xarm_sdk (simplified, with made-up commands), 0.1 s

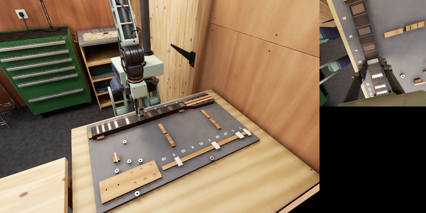R 344 -96 62, 0 0 -100, 100 -5 0, 39. Base. Camera 879 -261 561, -69 35 -64, 46 89 -1
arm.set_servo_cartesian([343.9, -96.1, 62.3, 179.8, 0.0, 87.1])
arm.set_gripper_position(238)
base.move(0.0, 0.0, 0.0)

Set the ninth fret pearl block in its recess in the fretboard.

arm.set_servo_cartesian([344.9, -96.2, 61.4, 179.7, 0.1, 87.0])
arm.set_gripper_position(215)
base.move(0.0, -0.1, 0.0)
